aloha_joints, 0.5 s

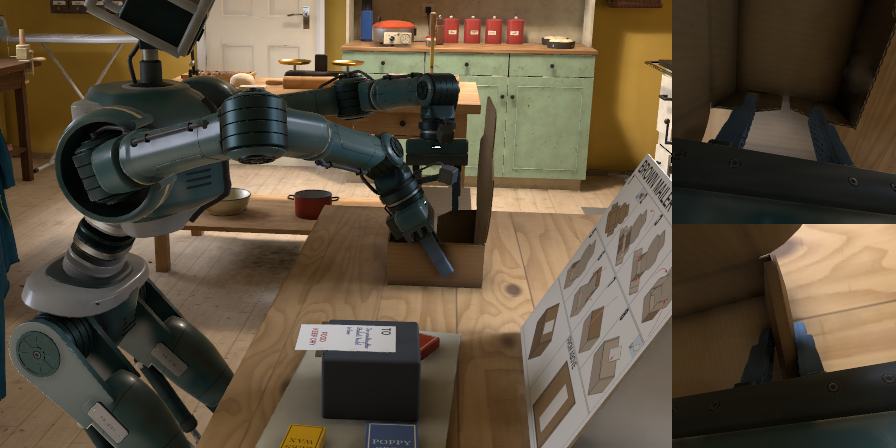R joints 111 27 -115 101 -106 61 -104, 553 -86 36, 52 5 -85, 8 -100 -1, 23. L joints 97 33 -85 85 98 -92 -35, 520 128 81, 4 -13 -99, -100 -3 -3, 56. Torso joints 248. Base. Camera 645 -1493 500, -18 94 -27, 98 19 1
[1.687, 0.569, -1.481, 1.480, 1.708, -1.604, -0.618, 0.51, 1.935, 0.480, -2.001, 1.768, -1.847, 1.056, -1.821, 0.21, 0.248, 0.000, 0.000, 0.000]

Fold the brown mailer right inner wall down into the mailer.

[1.676, 0.567, -1.489, 1.478, 1.706, -1.599, -0.621, 0.52, 1.949, 0.495, -2.006, 1.779, -1.875, 1.058, -1.815, 0.07, 0.247, 0.000, 0.000, -0.001]
